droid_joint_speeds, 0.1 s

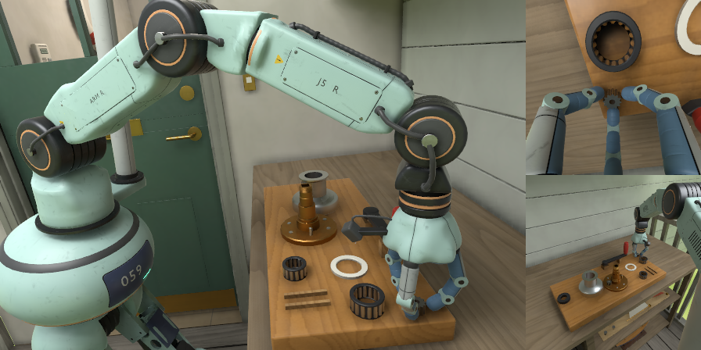R joints 4 51 60 1 60 -74, 631 -45 57, 0 0 -100, 35 94 0, 27, tips 0 -22 146, 18 11 146, -18 10 146. Torso joints 267. Camera 587 -465 414, -36 87 -34, 93 34 -11

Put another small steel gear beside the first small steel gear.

[0.00, 0.00, 0.00, 0.00, 0.00, 0.00, 0.93, 0.000, 0.060, -0.031, -0.080, -0.051, -0.038, 0.086, -0.046, -0.048, 0.000]
